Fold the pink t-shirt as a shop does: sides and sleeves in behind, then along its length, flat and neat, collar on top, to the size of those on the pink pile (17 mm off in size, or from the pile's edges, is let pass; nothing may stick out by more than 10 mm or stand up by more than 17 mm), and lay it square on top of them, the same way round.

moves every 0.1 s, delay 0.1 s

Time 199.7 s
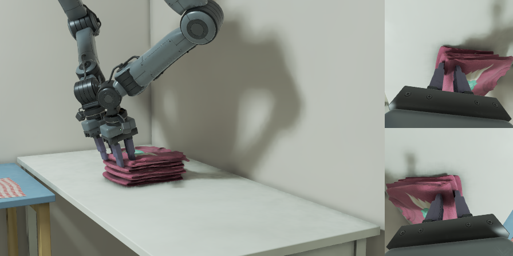C508 R449590689516596525421528446030e505488638 L434590711529596507579472554025e403487781

R503500502500500500497 L502500502
L501500501500500500497
R501500501500500500497
L501501501500500500497
R500501500500500500497
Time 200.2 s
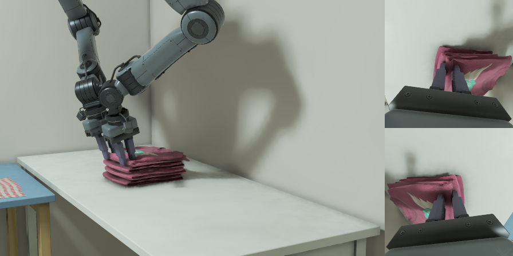C508 R450590690516596524421527446022e505488638 L435590712529596507579472554020e403487781

L500501500500500501497
R500501500500500500497
hold
R499501500500500500497 L500501501500500500497
hold
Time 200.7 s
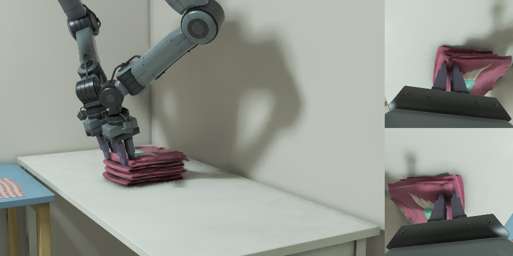C508 R450590690517596525421528446017e505488638 L435590712528596507580473554015e403487781

hold
L499501500
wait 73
R499500499
R499499499 L499500500
L499499500
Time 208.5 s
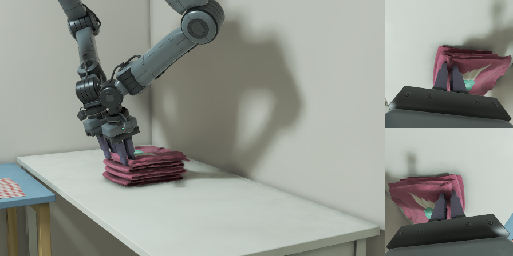C508 R450590690517595525421528446014e505488638 L435590712528596507580473554013e403487781

R499500500499500500497
R499500500499500500496
R499500500500500501509
hold
R500501499500500500500
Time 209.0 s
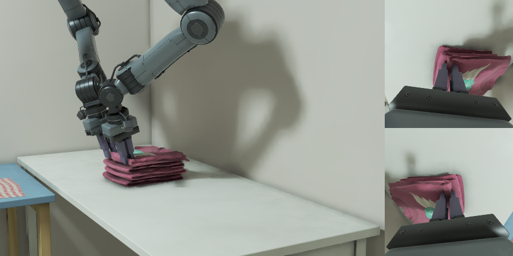C508 R450589690517596524421527446012e505488637 L435589712528596507580473554013e403487782

hold
hold
R500500500500500500497 L500500500500500500497
L500500500500500500509
hold
R500500500500500500509 L500500500500500500497
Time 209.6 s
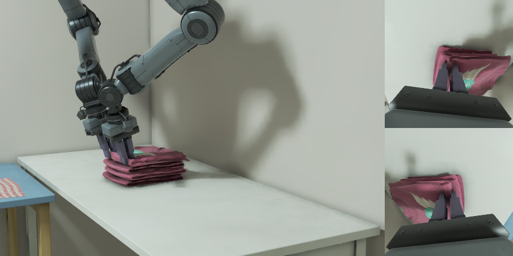C508 R450589689517596524421528446014e505488637 L435589712528596507580473554010e403487782

hold
R500501500500500500497
R500501500500500500497 L500501500500500500497
L500501500500500500497
hold
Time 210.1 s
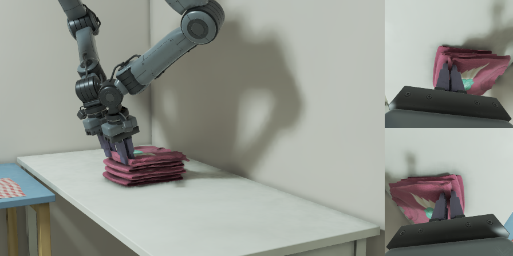C508 R450589690517595524421528446013e505488637 L435589712528596507580472554008e403487782

R500500500500500500497
R500501500
R500501500 L500501500500500500497
R499500500500500501509
R499499499 L498500499
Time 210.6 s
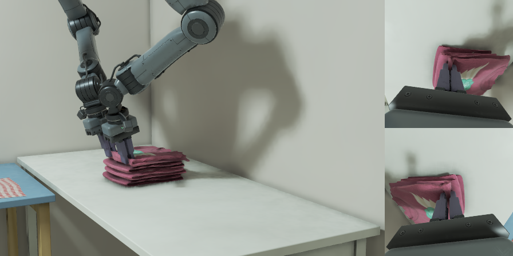C508 R450589690517595525421528446011e505488638 L435589712529596507579472554007e403487782

R498500498499500500497
L497500499
R497501498 L497501498
R497500498500500500509 L498501498
R496501497500500501497 L497501498
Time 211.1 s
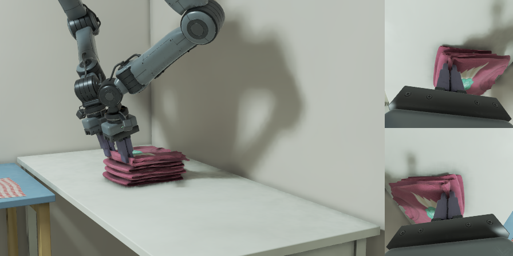C508 R450589689517596524421528446007e505488637 L434589712529596507579472554007e403487782

hold
R498501498500500500497 L497500498
R498501499 L497500498
R496501498 L497501498
R496501497 L497501498
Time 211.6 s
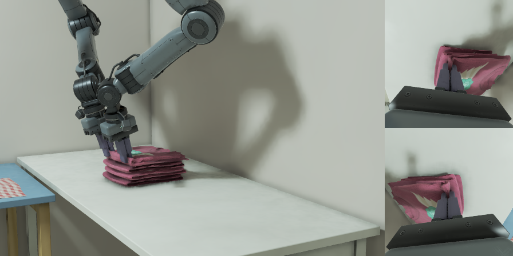C508 R449589689517595525421528446007e505488637 L434589711529596507579472554007e403487781

R497501498 L497501498
R497501498 L497501498
R496501497 L497501498
L497500498
R497501498
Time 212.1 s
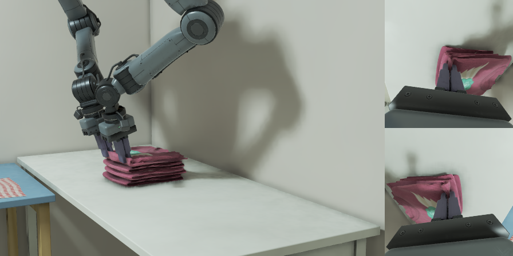C508 R448589688517595525421528446007e504488637 L433589710529596507579472554007e403487781

hold
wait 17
R498502498 L498501499
R497502498
R497501498 L498501499
R497501497 L498501499
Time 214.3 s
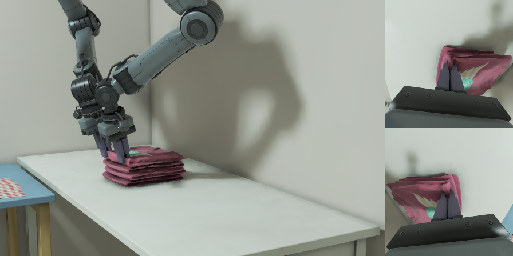C508 R448589688517595525421528446007e504488638 L432589710529596507579472554007e403487781

R497501497 L497500498
R497501498 L497501498
R497502498 L498502499
R498504498 L499503499
R498504498 L499504499
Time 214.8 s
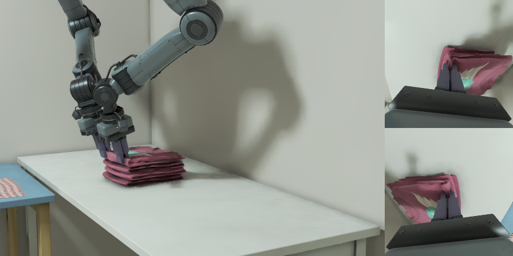C508 R447589688517595525421528446007e504488638 L431589710529596507579472554007e403487781

R498504499 L499504500
R499504499 L499503500
hold
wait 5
R499500500500500500500 L499500500
hold
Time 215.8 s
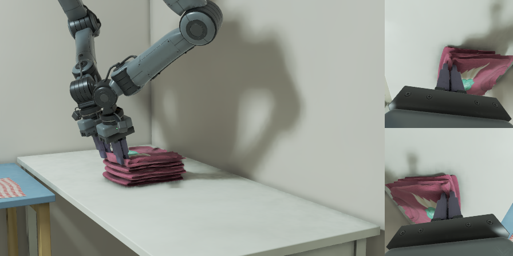C508 R447589688517595525421529446008e504489638 L431590709529595507579472554007e403488780

hold
hold
R499502499
R499500500500500500500 L499500500
hold
hold
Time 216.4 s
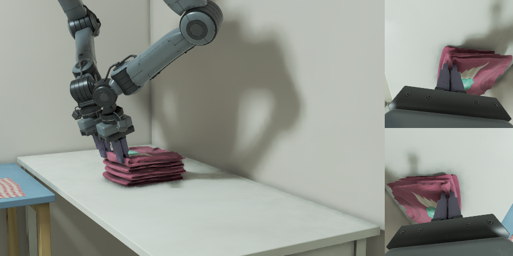C508 R447589688518595525421529447007e504488638 L431589710529596507579472554007e403488781

hold
R499500500500500500500 L499500500
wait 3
R499501500500500500519 L499501500500500500519
hold
hold
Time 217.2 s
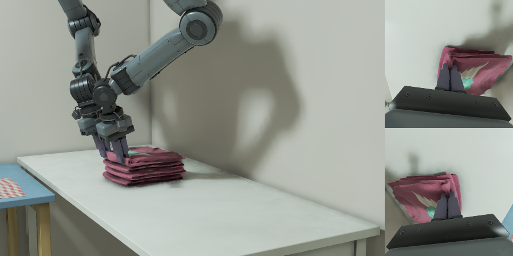C508 R447588688519595525421530447007e504488638 L431589710529595507579472554007e403487781

hold
L501500500
R501500500
hold
hold
hold
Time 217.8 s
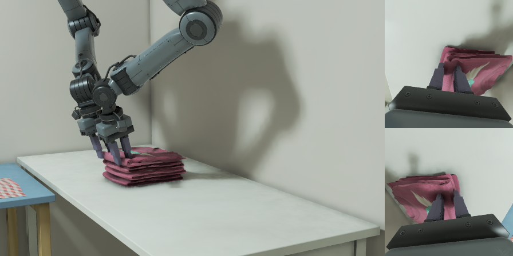C508 R447589688518595525421530447026e504488638 L431589710529596507579472554026e403487781

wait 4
R500500499499500501500 L500499500
R499499498499499502500 L500498500
R499497498 L500496500
R500494499 L500494500
R500492500 L500493500
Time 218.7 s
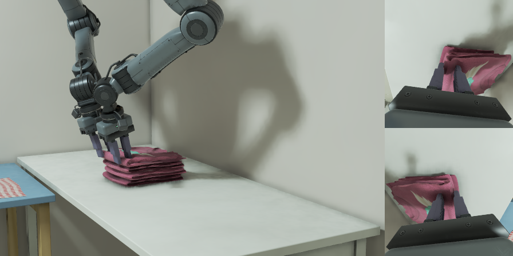C508 R447588687517595525421528446026e504488637 L431588709529596507579472554026e403487781

R500492500 L500492500
R499493500 L500492500
R500493500 L500493500
R500493500 L500493500
R500492500 L500493500
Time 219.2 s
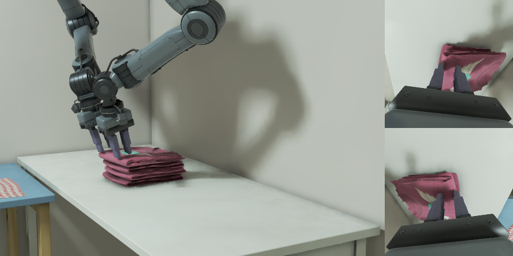C508 R447583687517596525421528446026e505488634 L431583709529596507580472554026e401486783

L500495500
L500498500
R500500500
hold
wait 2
R503498504499500501506 L501498503499500501540
